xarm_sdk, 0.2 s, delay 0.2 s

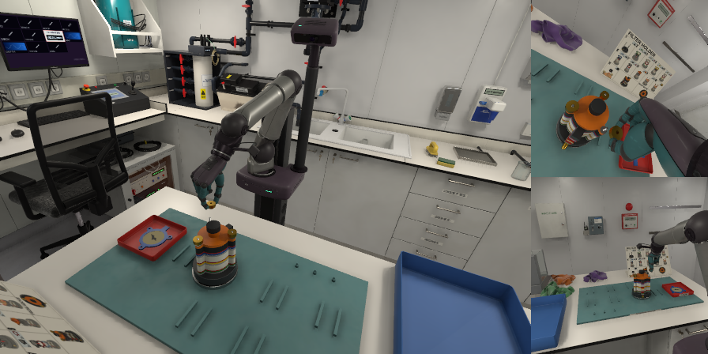R 573 78 222, -1 0 -100, 97 -22 -1, 10, tips 15 29 124, 15 64 125, 6 45 63, -10 43 56, -22 41 51. Base. Camera 1087 473 661, -81 -35 -47, -43 90 6
arm.set_servo_cartesian([573.1, 77.5, 222.3, -179.6, 0.4, 77.0])
arm.set_gripper_position(93)
arm.move_thumb(15.3, 28.6, 124.2)
arm.move_index(15.3, 63.6, 125.4)
arm.move_middle(6.5, 44.6, 63.0)
arm.move_ring(-10.1, 42.5, 56.0)
arm.move_little(-21.7, 41.3, 51.1)
base.move(0.0, 0.0, 0.0)

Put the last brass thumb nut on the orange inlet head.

arm.set_servo_cartesian([592.5, 75.7, 219.1, -180.1, 0.2, 81.4])
arm.set_gripper_position(0)
arm.move_thumb(16.8, 42.3, 120.5)
arm.move_index(17.3, 50.3, 121.5)
arm.move_middle(6.5, 44.7, 62.9)
arm.move_ring(-10.6, 42.1, 56.5)
arm.move_little(-21.2, 40.8, 51.2)
base.move(0.1, 0.1, 0.0)
